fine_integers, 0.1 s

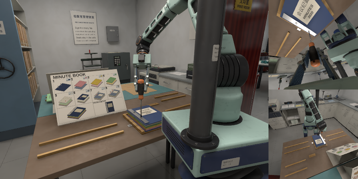R 342 180 215, -58 21 -79, -35 -94 1, 31. Base. Camera -381 355 411, 95 -18 -27, -20 -98 -3
34175,17971,21462,-28271,5100,9841,3144,0,0,0

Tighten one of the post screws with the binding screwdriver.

34084,18013,21262,-27531,7326,9534,46,1,2,0
